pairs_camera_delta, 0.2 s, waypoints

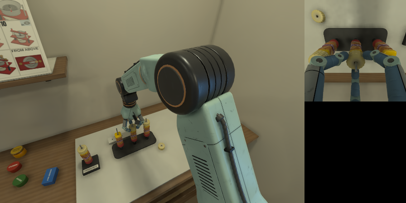R -103 130 683, 0 79 62, -100 -5 5, 36, tips 0 -24 146, 23 13 146, -24 14 147. Base. Camera 695, 0 -79 -61

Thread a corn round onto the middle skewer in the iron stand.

position x=+0 y=-8 z=-6 grip=+6 thumb thumb_x=+0 thumb_y=-4 thumb_z=+0 index index_x=+4 index_y=+2 index_z=+0 middle middle_x=-4 middle_y=+2 middle_z=+0 | base forward=+0 left=+0 turn_left=+0.0
